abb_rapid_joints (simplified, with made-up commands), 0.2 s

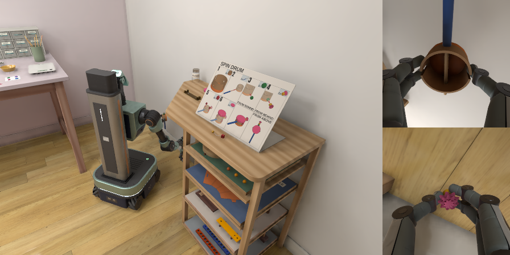R joints 15 11 57 12 -72 -98, 468 -340 64, 0 0 -100, -3 100 0, 7, tips 0 -12 145, 12 12 146, -12 12 146. L joints 24 -8 58 95 -58 162, 649 -32 388, 50 -86 10, 86 50 8, 65, tips 0 42 146, 12 -40 147, -12 -41 147. Torso joints 171. Base. Camera -1233 -987 1544, 81 28 -52, 34 -94 3
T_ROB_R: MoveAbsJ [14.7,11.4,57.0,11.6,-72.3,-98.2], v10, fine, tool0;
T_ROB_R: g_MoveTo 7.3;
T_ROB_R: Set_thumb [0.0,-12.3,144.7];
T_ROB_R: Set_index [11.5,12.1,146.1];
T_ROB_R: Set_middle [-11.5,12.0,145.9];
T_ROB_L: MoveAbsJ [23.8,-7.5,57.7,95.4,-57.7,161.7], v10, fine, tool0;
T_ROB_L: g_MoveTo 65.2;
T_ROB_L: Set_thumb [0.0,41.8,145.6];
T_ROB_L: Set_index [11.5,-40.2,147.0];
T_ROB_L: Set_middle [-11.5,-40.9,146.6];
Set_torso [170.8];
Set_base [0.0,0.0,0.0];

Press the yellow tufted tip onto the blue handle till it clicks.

T_ROB_R: MoveAbsJ [11.8,11.0,66.4,11.4,-78.2,-95.3], v200, fine, tool0;
T_ROB_R: g_MoveTo 0.0;
T_ROB_R: Set_thumb [0.0,-5.5,142.1];
T_ROB_R: Set_index [11.5,7.5,144.6];
T_ROB_R: Set_middle [-11.5,7.0,144.5];
T_ROB_L: g_MoveTo 50.1;
T_ROB_L: Set_thumb [0.0,21.8,142.6];
T_ROB_L: Set_index [11.5,-26.0,145.6];
T_ROB_L: Set_middle [-11.5,-25.8,144.6];
Set_base [-0.1,0.0,0.0];
